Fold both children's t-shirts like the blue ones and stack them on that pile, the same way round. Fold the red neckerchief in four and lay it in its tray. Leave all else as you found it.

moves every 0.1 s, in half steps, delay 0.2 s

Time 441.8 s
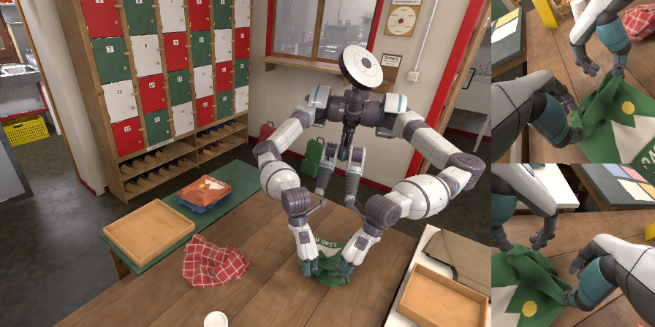C530 R562706420512597523509522403038t521529653i530587655m506587655e531663544 L597706417503597526560478577038t522471653i529413654m506413654e714640474

hold
R501500503498500499500t500502500i500498500m500498500 L501500503t500499500m500501500
R505498518492506499500t500505500i500494500m500494500 L504498515494492504500t500495500i500504500m500504500
R511498535484514497500t500505500 L506498527487484510500t500492500i500507500m500508500
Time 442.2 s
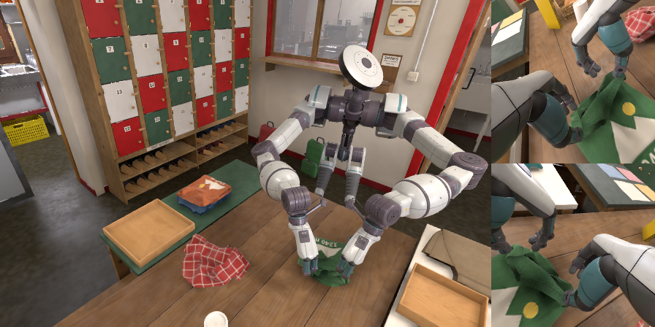C530 R563706420513597521507520402038t521529653i530587655m506587655e530664545 L597706417501597524559480578038t522471653i529413654m506413654e716639474

R514498548479520498500t500504500i500494500m500494500 L508498536484480513500t500497500i500503500m500499500
R516498548478520499500t500504500i500494500m500495500 L508498538483480514500t500497500i500501500m500501500
R519510543480514500500 L505510535482486512500t500501500i501500500m500501500
R517524536480506502500t500504500e470532555 L503524529483494510500t500497500i500504500m500504500
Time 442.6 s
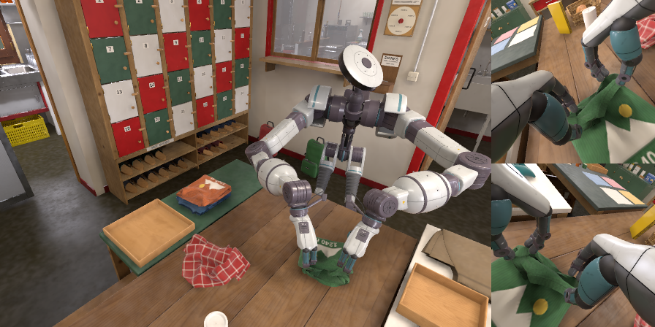C530 R565705427515599507496508400026t522534653i530580655m506580655e522670555 L598705423492599515551491586028t522466653i529418654m506417654e723640475

R513528525484502502500t500501500i500498500m500498500 L498528521487500505500t500496500m500504500
R509522515490500502500t500505499i500495499m500497499 L499522513490500502500i500504500m500504500e507510503
R506510507t500502500i500501500m500500499 L499512506t500499500i500501500m500501500e502502501
Ri500502500m500501500 Lt500495498i500504499m500502499e502500501
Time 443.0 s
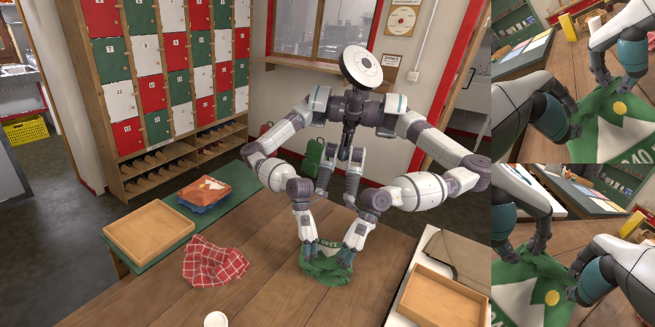C530 R568709433514599493491495401019t522537653i530576655m506577655e516676567 L598709428485599503547504588022t522463653i530421654m506420654e730643477

Ri500503500 Lt499499500i500501500m500501500
Lt500498500i500502500
Lt500495499i500503499m500502500
Lt500501500i500499500m500500501
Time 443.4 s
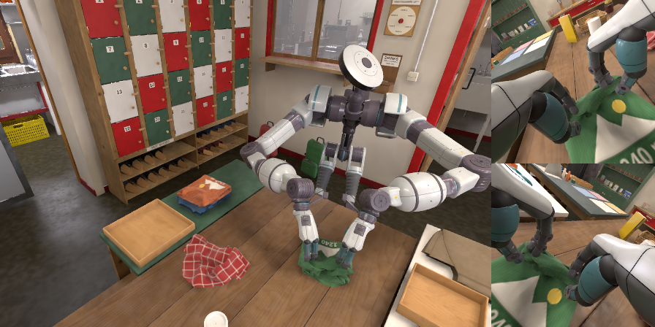C530 R569710434513599493492494401017t522539653i530577655m506577655e515677568 L598710428485599502547506588017t522460652i530424654m506422654e730644477

Lt500499500i500501500m500501500
Lt499504501i500498501m500499500
Lt500502501i500499501
R500504500 L500502500
R500518500 L499516502i500499500
R502534501 L499532502
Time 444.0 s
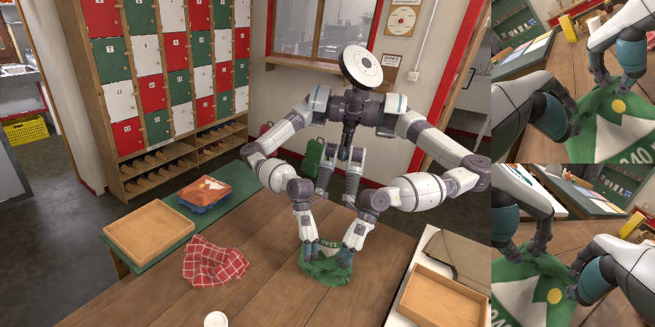C530 R569710434514599493492494401018t522539653i530577654m506577655e515677568 L598710428485599502547506588017t521460653i530424654m506423654e730644477

R501542503 L499542502m500501500
R501540503 L500542500
R501528503 L502530501
R500514500 L502510501
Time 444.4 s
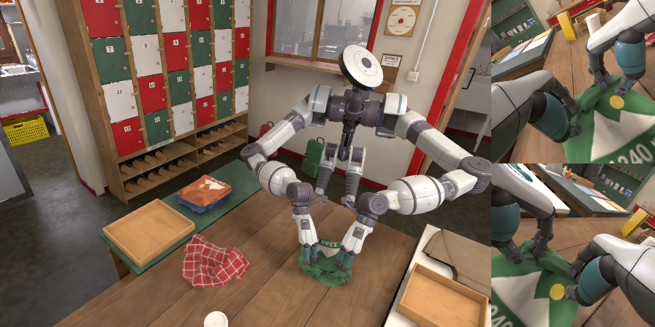C530 R569716434514599493492494401018t522539653i530577654m506577655e516680569 L597716428485599502547505588018t521461653i530423654m506423654e730647477

L502500501m500499501
R501504498500500500500 L501502498500500500500
Rt499500500 L501504498m500499501
R500502500
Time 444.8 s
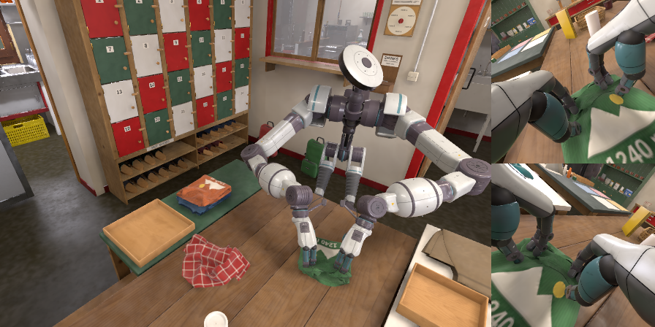C530 R569719434513599493492494401017t522539653i530577654m506577654e517682570 L598718429485599501547506588017t522461653i530423654m506424654e730649478

Ri500500501 Lm500498501
R500504500
Rm499501500
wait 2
Rt500498500i500502499m500503500 Lt500502500i500498500m499496501
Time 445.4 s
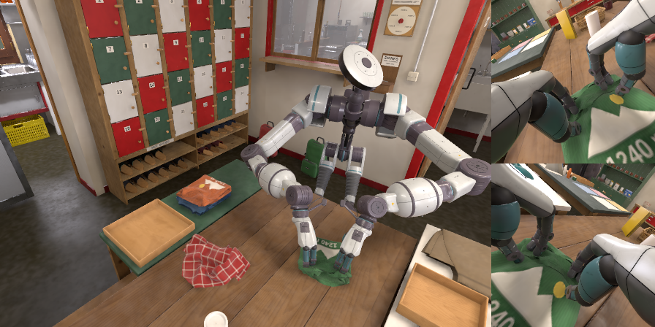C530 R569719434513599492492493401017t521539653i530576655m506577654e517682570 L598718429485599501547506588017t522461653i530423654m506424654e730649478

R500504496t500494500i500507499m500507500 L499504497t500506500i500494500m499491501
R499502493t500489500i500511499m500511500 L498504495t500509500i500491500m499486501
R499502493t500485500i499515500m500515501 L497504492t500513500i500488500m500482501
R499502493t500483500i499518500m501518501 L497504492t500516499i500486500m500480500
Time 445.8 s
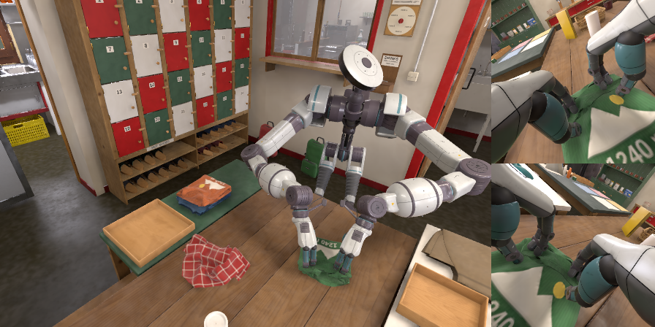C530 R569719434513599492492493401023t521536653i530580654m505580653e517682570 L597718428485599501547506588023t521464653i530420654m505420654e730649478

R499502491t500481499i499519499m501519500 L496504494t500519500i500483500m500480500
R499502491t501481499i500519499m501519500 L498504495t500520499i500488500m500480499
R499502493t501482498i500517499m501517499 L499502493t500520499i500491500m501482499
R501502494t501483498i501509500m500516498 L499502493t501519498i500493500m501484498
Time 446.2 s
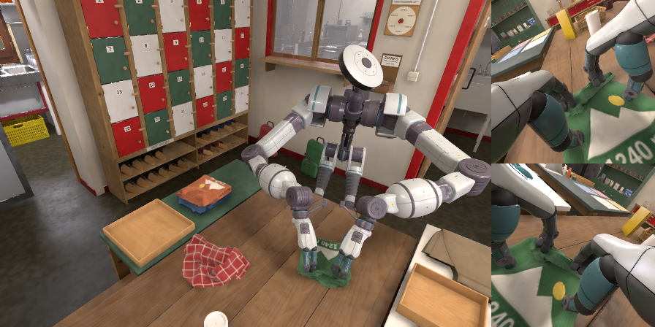C530 R569719433513599493492494401063t521517653i529601653m506601654e517682568 L597718427485599501547506588061t521482653i530402654m505398654e729649477

R501502494t500484498i501507500m500506500 L496500494t500518498i500491500m501486498
R499500493t500485498i501503501m499501501 L496502494t500517498i500490500m500489499
R499500493t500488499i500504501m499500502 L496502494t500514499i500490500m500495501
R499502493t500493500i500502501 L497504497t500508499m500501502
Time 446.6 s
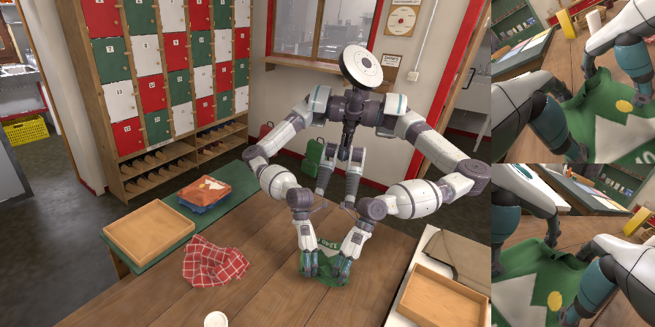C530 R569719431514599493492494401099t522497651i530614653m506617653e518682567 L596719426485599501547506588099t522504651i530392654m506378652e728649477

R501504494t499499501 L497502497t500502500m500507502
R501502494t499502501 L496502494t500488503i500505501m500504502
R501502494t499504501i500499500 L496502494t500481504i500508501m500503501
R501504494t499506501 L496504494t500478503i500510500m500503500
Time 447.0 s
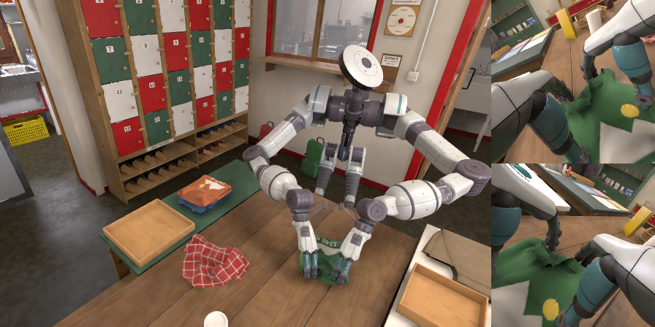C530 R569720430514599493492494401108t522488651i530617654m506617655e519681566 L596719425485599501547506588112t522513650i530384655m506379654e727649477

R499504493t499507502 L496504494i500507500
R499504493t499507501 L496504494t500490501i500505500m500504500
R499504493t500508501 L498504495t500494500i500504500m499504500
R499504493t500507501 L499502493t500498500i500502500
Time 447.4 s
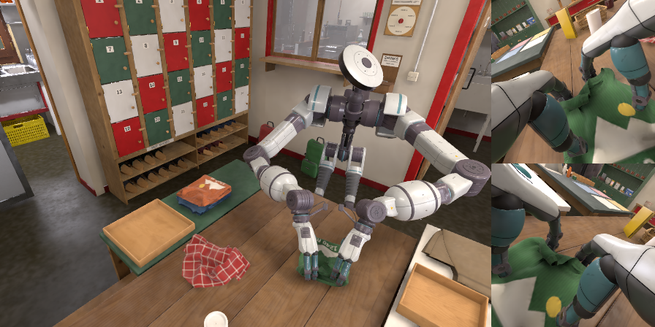C530 R569720428514599493492494401103t521494652i530616654m506617655e520681565 L595719423485599502547506588085t522493654i530394655m506382654e726650477

R499504493t500506501 L497502492t500500499i500500499
R499504493t500505501 L497504492m500502500
R499504493t500505501 L496504494
R499502493 L496502494i500501500m500502500
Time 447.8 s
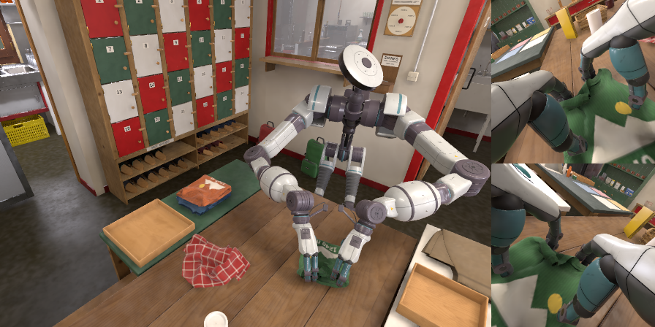C530 R569720427514599493492494400097t521499653i530616654m506617655e521681564 L594719422485599502547505588081t522492654i530397655m505385654e725650477

R501504494 L496502494t499498500m500502500
R501504492 L497504492
R499504491 L496504494
R499502493t499502500 L496502494
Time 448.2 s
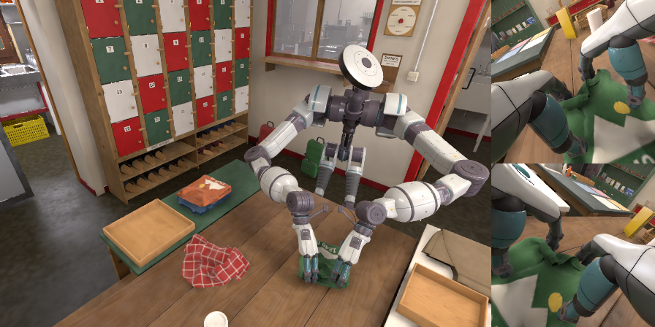C530 R568720426514599493492494400096t522501653i530616654m506617655e521681563 L594720421485599502547505588081t522493653i530397654m506387654e724650477

R500502496
hold
Rt500501500 L499504497
Lt500499500
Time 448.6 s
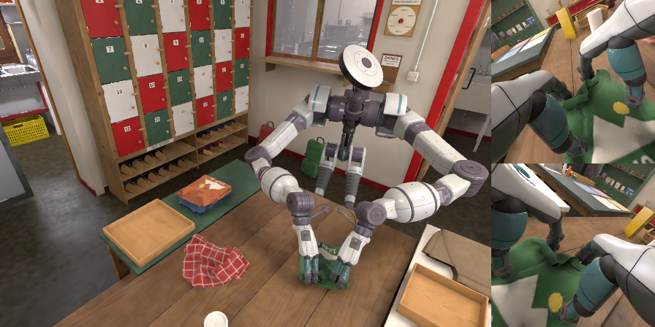C530 R568720425514599493492494400095t521501653i530616654m506617655e522681562 L593720420485599502547505588080t521493653i530397654m506387654e723650477

Rt500501500
hold
Rt500501500 L500502500
R500494500 L500494500
R500484500 L500482500
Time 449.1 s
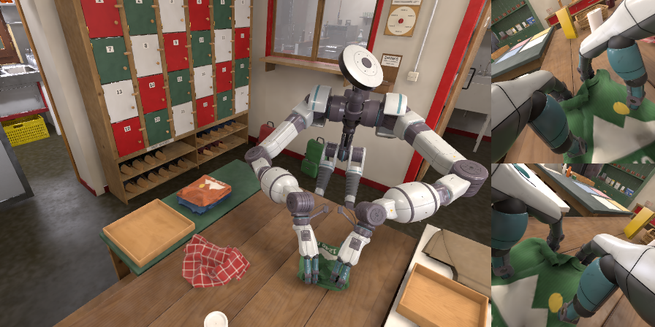C530 R568720425514599493492494401096t521500653i530616654m506617655e522681562 L593720420485599502547505588081t521493653i530397654m506387654e723650477

R500462500t500500501 L498464499
R500446500t500499500 L500448500m500501500
R500438504499498502500 L503440503500502500500t500501500i500494500m500504500e506470496
R501446513503494503500 L507444509499504497500t500504500i500490500m501500500e508466497
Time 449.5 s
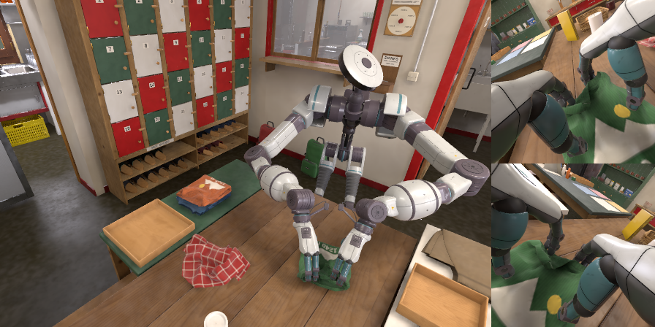C530 R568716425513599493492494401095t521501653i530616654m506617655e521680562 L593716420485599501547506588080t521492653i530397654m506387654e724649476

R500454535504492506500 L520454524501508494500t500508500i500488500m500496500e522470501
R497462558504490506500 L531464539501510494500i500491500m500494500e535472504
R497480549 L527480533500506496500t500505500
R499490522502496501500 L511490516m500498500
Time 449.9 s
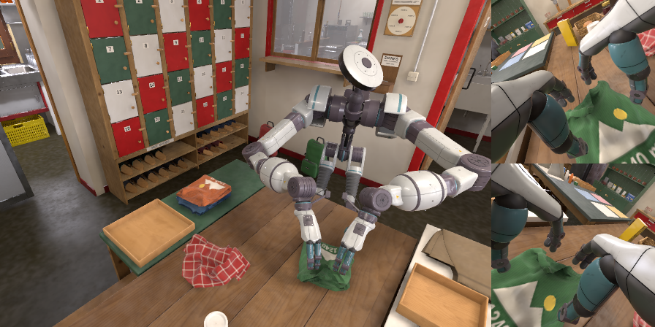C530 R568704430510599494496495400096t521500653i530616654m506617655e518674562 L596704424488599501550505586091t521497653i530386655m506387654e726642476

hold
hold
hold
hold
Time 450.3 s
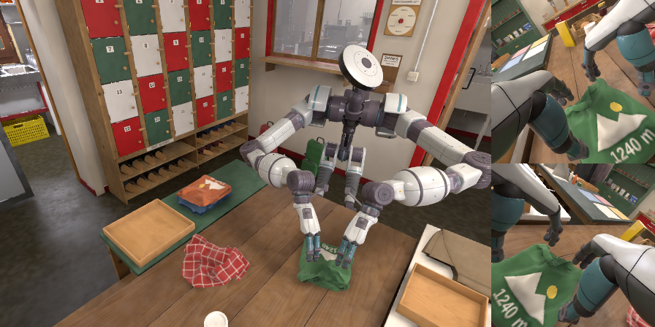C530 R568702435510599495499496400097t521500653i530616654m506617655e515673566 L598702427489599501552505585097t521501653i530383655m506384654e730640477

L501496503
R500498500
L500500500
hold
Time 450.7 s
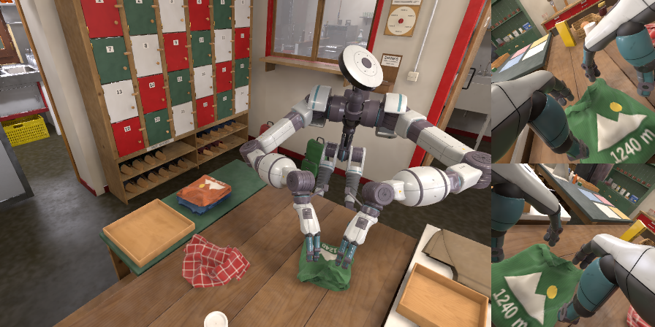C530 R568702435510599496499496400097t521500653i530616654m506617655e515673566 L598702427489599501552504585097t521501653i530383655m506384654e730640477

hold
R501490538502496505500t500502500i500497500m500499500 L520490528500506496500t500499500i500502500m500501500
R503482573503492508500t500505500i500494500m500495500e465486541 L541482557499510491500t500495500i500505500m500505500
R506480587503492508500t500508500i500491500m500492500e459484550 L548480571499510491500t500492500i500508500m500508500
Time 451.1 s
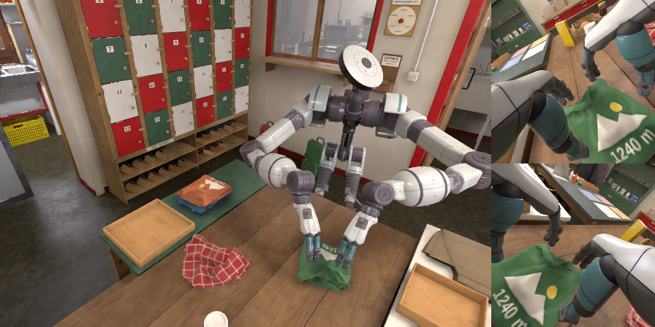C530 R568701435510599496499496400097t521500653i530616654m506617655e515673566 L598702427489599502552504585097t521501653i530383655m506384654e730640477

R508486582504494506500t500510500i500489500m500490500 L539484571499508493500t500489500i500510500m500511500
R513494575504494506500t500511500i500489500m500489500 L534492567499508493500t500489500i500511500m500511500e535486511
R514498574504494506500t500511500i500489500m500489500 L529496565501508494500t500489500i500511500m500511500e527484509
R516498570503494503500t500510500i500489500m500489500 L525496563501506492500t500490500i500511500m500511500
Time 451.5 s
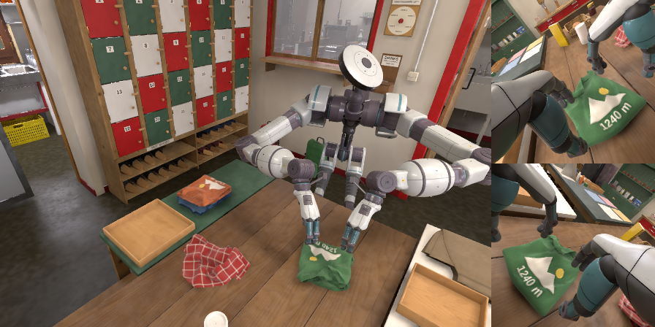C530 R569698451504600498504497400081t521507653i530607654m506610655e508671575 L607698440494600501558503582082t521493653i530391655m506391654e740637479

R515496561503494503500t500510500i500495500m500489500 L520496559501504494500t500490500i500506500m500506500
R513496545i500495500m500495500 L514498543500504496500t500492500i500505500m500505500
R508500527504498502500t500502500m500496500 L509502525t500498500i500504500m500504500
Rt500498500i500501500m500499500 Lt500498500
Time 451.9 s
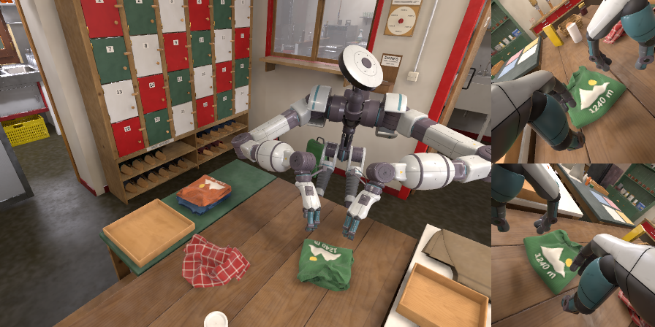C530 R572697465501600499508499400055t521520653i530594654m506596655e503671583 L612697453499600500561501579056t521481653i530404655m506404655e745635481

R501502503t500502500i500498500m500497500 L501502503t500498500
Rt500501500i500499500m500499500 L500500500501500498500t499500500
Rt500502500i500499500 Lt500499500i500501500
Rt500501500 Li500501500
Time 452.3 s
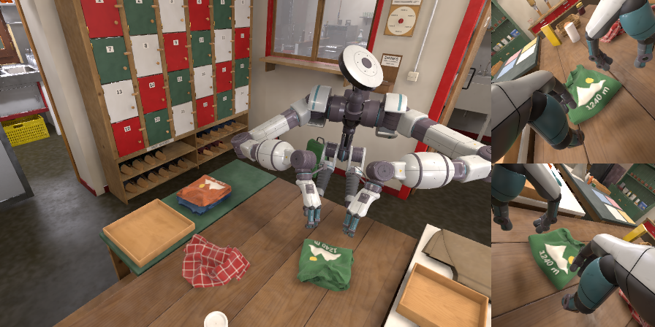C530 R573698469500600500509500400049t521522653i530592654m506592655e502671585 L614698457500600500562500578048t522476653i530408655m506408654e746636481

Li501500500
Li500499500
R501502498
L500502500
R501502498
hold
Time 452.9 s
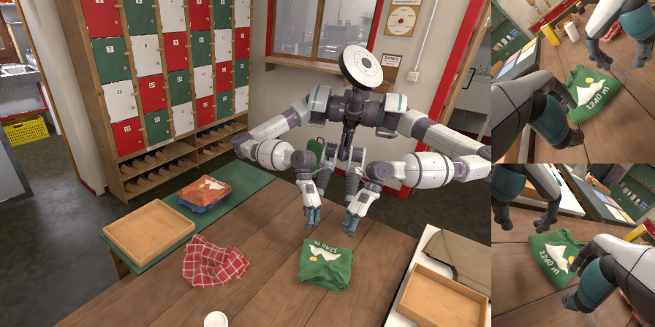C530 R573698469500600500509500400048t521524653i530592654m506591655e502671584 L614697457500600500562500578048t521476653i530408655m506408654e746635481

hold
hold
R497500503 L496500489t500496500i500503500m500504500
R495500507 L490500478499498502500t500493500i500507500m500507500
R492500514 L480502461497494501500t500490500i500510500m500510500e480496491
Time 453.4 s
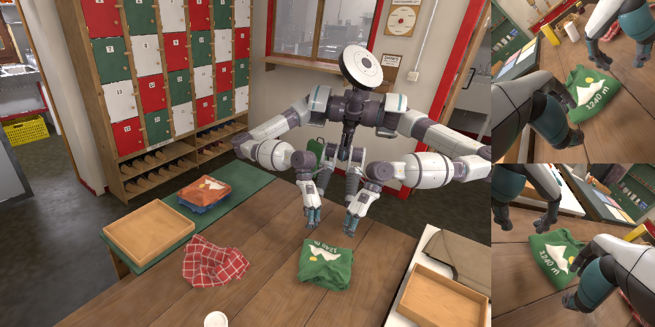C530 R573698468500600500509500400048t521524653i530592654m506591655e503671584 L614698457500600500562500578048t521476653i530408655m506408654e746636481

R489500519 L472504444497492503500t500489500i500511500m500511500e468498488
R485500524 L466504433497490503500t500494500i500505500m500505500e458504486
R483500523 L464506428494490504500t500497500i500505500m500505500e460506487
R486502522500498500500 L462508427494488504500t500501500i500501500m500501500
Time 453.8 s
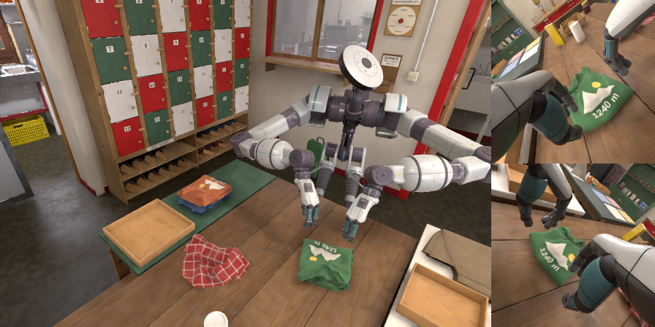C530 R571698472500600500509500400048t521524653i530592654m506591655e501671587 L609698447499600499559502581025t521465653i530419655m506420655e741635480

R486500522 L464512432494488504500t500497499i500503499m500502499
R489502519 L466518437495492502500t500499500i500502500m500501500
R490502518 L466526442495496502500t500498500i500501500m500501500
R494504515 L469532450t500495499i500503500m500502500e459518493
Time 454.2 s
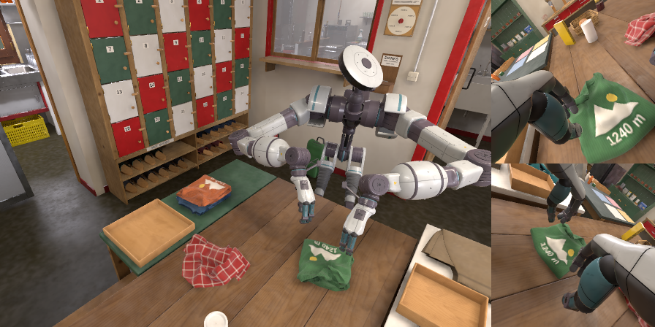C530 R568698476500600500510500401048t521524653i530592654m506591655e498670593 L602700434497600496553505585021t522464653i530422654m506422654e732637477

R495506511 L476538459t500499500i500501500m499500500e469512495
R497506507 L485532474m500499500
L491522485499498502500i500499500m500499500
L494510493
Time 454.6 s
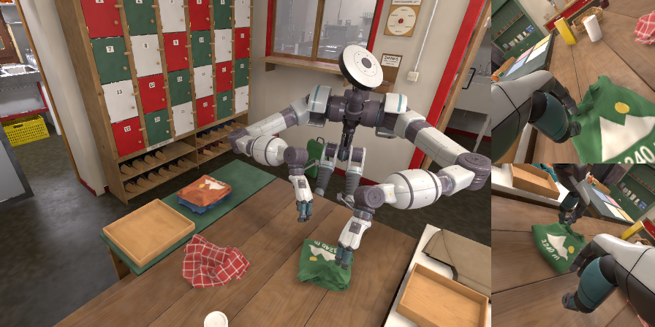C530 R567699479500600500510500400048t521524653i530592654m506591655e497670596 L595707422497600495551506586016t522460653i530424654m506424654e723641475

L499502497
hold
hold
hold
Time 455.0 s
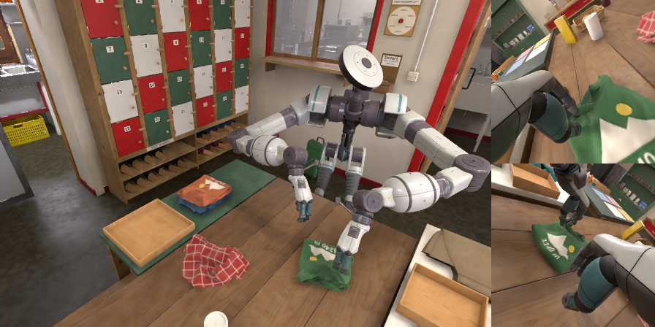C530 R567699480500600500510500401048t521524653i530592654m506591655e497670597 L594709421496600494550507586018t522461653i530424654m506423654e721642475

L497516501
L493536501
L492550503
L493550501
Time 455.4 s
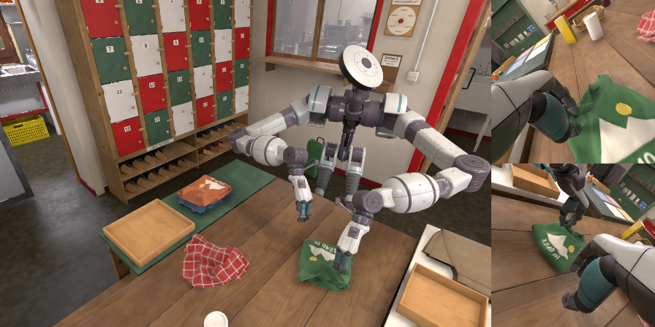C530 R567699480500600500510500400048t521524653i530592654m506591655e497670597 L594711421496600494550507586018t522461653i530423654m506423654e721643475

L493536501
L497518501
L499504502
L499502502
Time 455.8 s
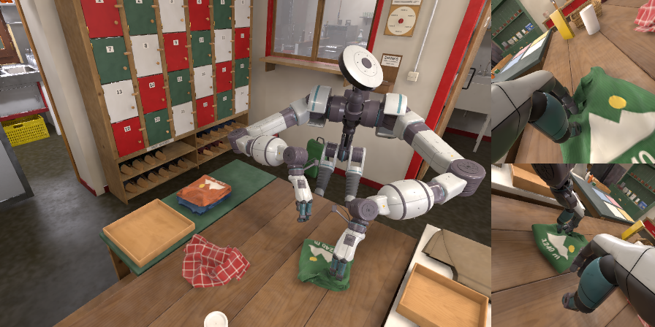C530 R567699479500600500510500400048t521524653i530592654m506591655e497670597 L593719421496600494550507586018t521461653i530424654m506423654e719648476

R500502500
Li500499501m500500501
L500504500
hold
